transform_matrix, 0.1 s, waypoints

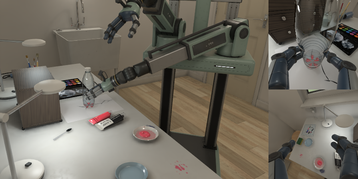R 622 -284 442, 73 -14 -67, -41 -87 -26, 100, tips 0 -59 146, 12 58 146, -12 58 147. L 390 -525 82, 11 -86 -50, -99 -13 0, 55, tips 0 37 145, 12 -35 146, -12 -35 146. Camera 1498 0 623, -89 -23 -39, -26 97 2
right matrix: 0.546 -0.412 0.729 0.622 -0.466 -0.873 -0.145 -0.284 0.696 -0.261 -0.669 0.442; gripper: 0.100; thumb: 0.000 -0.059 0.146; index: 0.012 0.058 0.146; middle: -0.012 0.058 0.147
left matrix: 0.065 -0.991 0.114 0.390 -0.495 -0.132 -0.859 -0.525 0.866 -0.001 -0.500 0.082; gripper: 0.055; thumb: 0.000 0.037 0.145; index: 0.012 -0.035 0.146; middle: -0.012 -0.035 0.146

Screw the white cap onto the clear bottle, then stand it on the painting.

right matrix: 0.546 -0.416 0.728 0.624 -0.469 -0.871 -0.146 -0.283 0.695 -0.262 -0.670 0.442; gripper: 0.099; index: 0.012 0.059 0.146
left matrix: 0.065 -0.991 0.115 0.390 -0.495 -0.132 -0.859 -0.525 0.866 -0.001 -0.500 0.082; gripper: 0.041; thumb: 0.000 0.017 0.141; index: 0.012 -0.019 0.143; middle: -0.012 -0.019 0.143
